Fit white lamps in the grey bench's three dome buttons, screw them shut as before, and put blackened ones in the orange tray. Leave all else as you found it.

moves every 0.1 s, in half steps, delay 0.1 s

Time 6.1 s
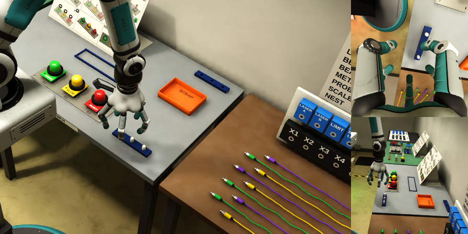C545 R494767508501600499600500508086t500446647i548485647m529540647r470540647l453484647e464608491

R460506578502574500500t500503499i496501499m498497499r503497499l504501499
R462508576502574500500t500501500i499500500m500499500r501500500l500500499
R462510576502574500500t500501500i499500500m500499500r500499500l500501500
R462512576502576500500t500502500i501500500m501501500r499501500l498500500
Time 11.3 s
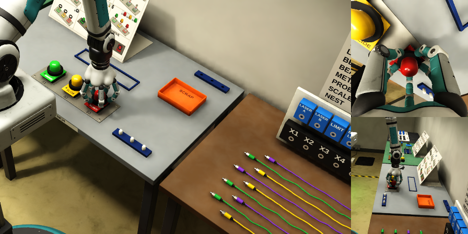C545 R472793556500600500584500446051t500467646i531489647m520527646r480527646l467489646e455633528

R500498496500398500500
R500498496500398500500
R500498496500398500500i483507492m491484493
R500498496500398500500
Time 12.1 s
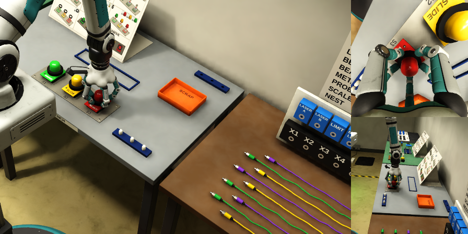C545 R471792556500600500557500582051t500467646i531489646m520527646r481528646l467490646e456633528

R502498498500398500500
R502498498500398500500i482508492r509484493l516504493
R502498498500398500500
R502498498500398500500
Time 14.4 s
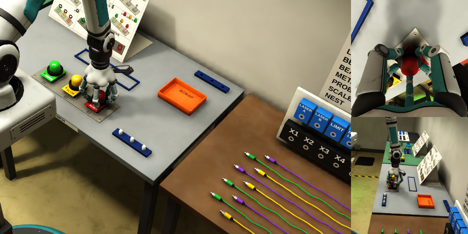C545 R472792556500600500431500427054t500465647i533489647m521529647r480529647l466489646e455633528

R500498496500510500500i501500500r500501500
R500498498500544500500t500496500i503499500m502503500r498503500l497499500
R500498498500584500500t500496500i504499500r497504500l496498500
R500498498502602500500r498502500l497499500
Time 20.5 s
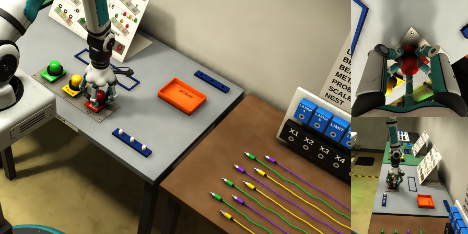C545 R471792556500600500430500429052t500465647i533489647m520527647r479527647l468490647e455632528

Ri492503497m495494498l506503498
hold
Ri493503497m496495498r505495497l505503498
Rt500502499i497501499m498498499r502498499l502501499
Rt500499500i500499500m501500500r500500501l500499500
Ri501500500r500501500
R502498498500504500500t500499500i501500500m501501500r500501500l499500500
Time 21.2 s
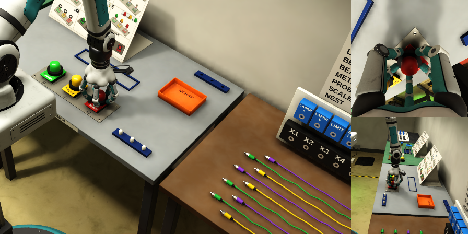C545 R471792556500600500432500427054t500464647i533489647m520528647r479528647l467489647e455632528

R502498498500538500500i501500500
R500498498500578500500t500498500i502499500m501502500r499502500l498500500
R500498498500600500500t500496500i505498500m502504500r497504500l495498500
R500498498500604500500t500497499r497504499l495498499
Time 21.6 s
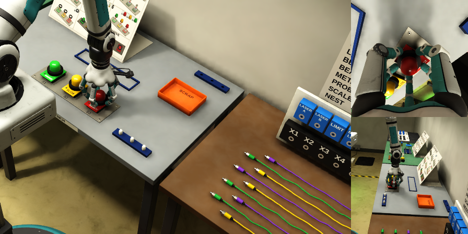C545 R471792556500600499413499450057t500463647i535488647m522529647r478529648l465489647e455632528

R500498498500604498500i502500499r499502499l498499499
R500498498500606498500
R500498498500606500500l501500500
R502500498502604500500
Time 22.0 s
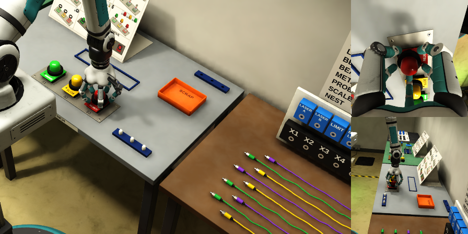C545 R471792556500600500404500526064t500460646i538488647m523532647r476532647l461488646e455632528

R502500498502604500500
R500498496500606500500
R500498496500606500500
R500498498500604500500
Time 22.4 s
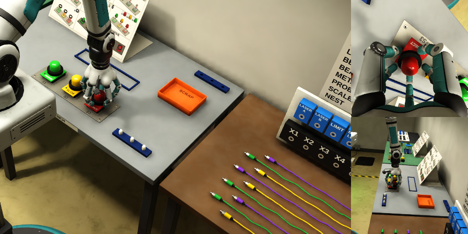C545 R472792556500600500460500592064t500460646i538488646m523532647r476532647l462488646e455632528

R500498498500604500500
R500498498500606500500
R500498498502606500500
R500498498502604500500
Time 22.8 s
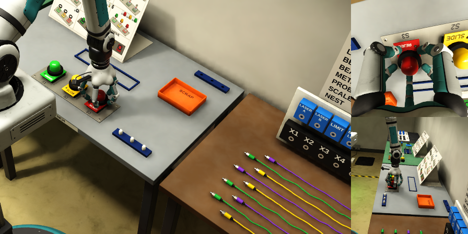C545 R472792556500600500537500593064t500460646i538488646m523532647r476532647l462488646e455632528

R500498496500604502500
R500498496500606502500
R500498498500606500500
R500498498500604500500
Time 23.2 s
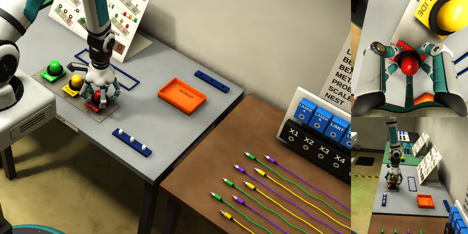C545 R471792556500600500588500548064t500460646i538488646m523532647r476532647l462488646e455632528

R500498498500604500500
R500498498500606500500
R500498498500604500500
R500498496500574498500
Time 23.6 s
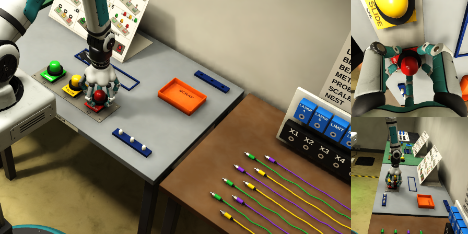C545 R471792556500600500592500461064t500460646i538488646m523532647r476532647l462488646e455632528

R500500496500532498500
R500498498502506500500
hold
hold
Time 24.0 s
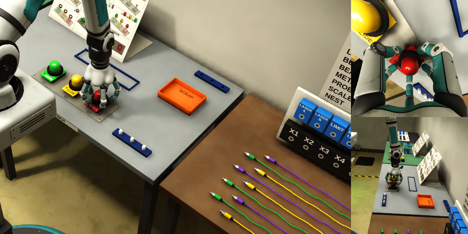C545 R471792556500600500581500441064t500460646i538488646m523532647r476532647l462488646e455632528

Rm499498499r501499500
R500500498500498500500t500503500i497501500m497495499r503497500l504501500
Ri496501500m497495500r503496500
R500498496500492500500t500503501i496501500m497496500r503496500l504501500
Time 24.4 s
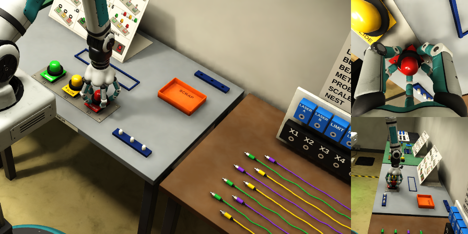C545 R471792556500600500581500442057t500462646i536488646m521529647r479530647l465488646e455632528

R500498496500456500500t500503501i496501500m497496500r503496500l504501500
R500498498500416500500t500504500i496501500m499500500r503496500l504502500
R500498498500398500500t500505500i501500500r500499500l499500500
R500498498500396500500t500502499i498501499m498497499r502497499l502501499
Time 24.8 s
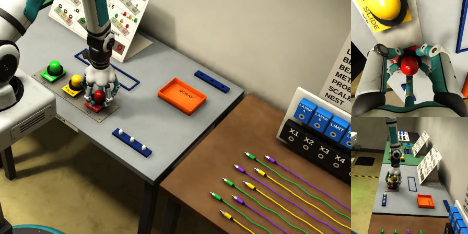C545 R471792556500600500599500490053t500465647i535489647m520529647r480528647l466489647e455632528

R500498498500394500500t500504499i493502498m495491497r505493497l507503498
R500498498500394500500t500504498i492502498r506493497
R500498498500394500500i494502498m496492497
R500498498500394500500m496493497
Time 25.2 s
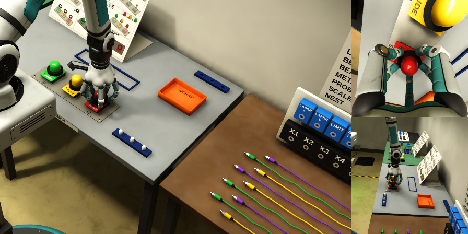C545 R472792556500600500577500564052t500466646i533489646m519528647r480527647l467489647e455632528

R500498496500396500500
R500498496500396500500
R500498496500394500500
R500498496500394500500
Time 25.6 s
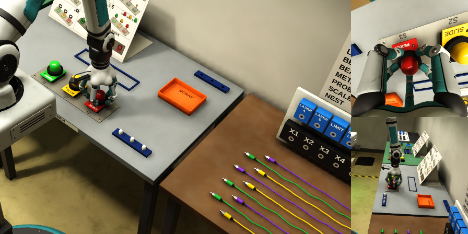C545 R472792556500600500519500598052t500466646i533489646m519528647r480527647l467489647e455632528

R500498498500394500500
R500498498500396500500
R500498496500396500500
R500498496500394500500
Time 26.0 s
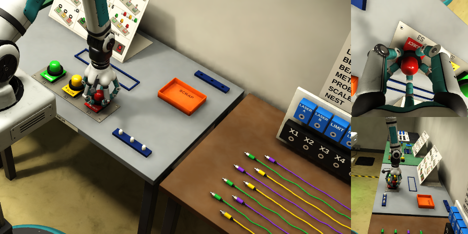C545 R472792556500600500443500582052t500466646i533489646m519528647r480527647l467489647e455632528

R500498496500394500500
R500498496500394500500
R500498496500394500500
R500498496500394500500
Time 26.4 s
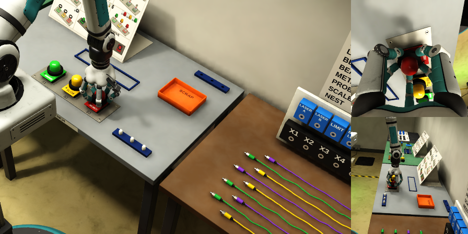C545 R471792556500600500401500517052t500466646i533489646m519528647r480527647l467489647e456632528

R500498496500396500500
R500498498500396500500
R500498498500400500500m497493498l506504497
R500498496500434500500
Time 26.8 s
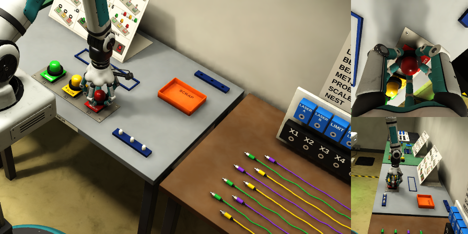C545 R471792556499600500424499435052t500465646i533489646m519528647r480527647l467489647e455632528

R502498496500474500500
hold
R500498498
Rt500503499i496502499m497495498r504495498l505503499
Rt500501499i498501499m499498499r501498499l502501499
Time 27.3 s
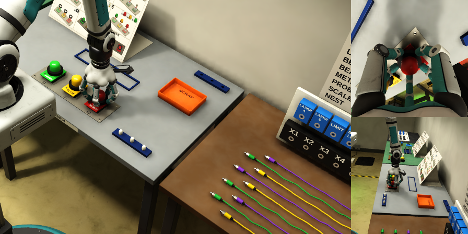C545 R471792556500600499432499427053t500465646i534489646m520528647r480528647l467489646e455632528

Rt500499500i500500499m500501500r499500500l499500500
Ri501500500r500501500
R502498498500506500500t500499500m500501500r500501500l499500500
R500498498500542498500t500499500i501500500m501501500r499501500l499500500
R500498496502582498500t500497500i502499500m502502500r498502500l497499500
R500498498502600500500i503499500m502502500r497502500
